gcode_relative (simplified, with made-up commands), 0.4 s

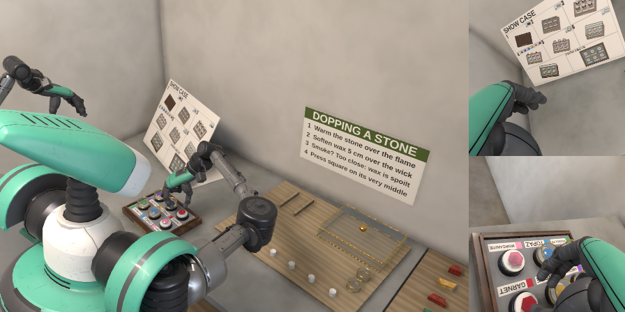R 447 121 80, 0 0 -100, -56 83 0, 27, tips 15 26 124, 24 68 125, 6 68 125, -10 40 66, -21 39 60. L 331 462 325, 0 0 -100, -100 0 0, 96, tips 15 12 123, 21 -106 124, 4 -106 125, -13 -107 122, -28 -104 102. Base. Camera -309 -637 932, 69 49 -53, 59 -81 1

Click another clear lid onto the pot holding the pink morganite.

T1 G91 G1 X0.0 Y0.0 Z0.0 A0.0 B0.0 C0.0 S11.8
T1 M100 (thumb) 0.1 2.6 0.1
T1 M100 (index) 0.1 -3.6 0.2
T1 M100 (middle) 0.0 -3.5 0.2
T1 M100 (ring) 0.1 0.0 1.6
T1 M100 (little) -1.3 0.0 -0.2
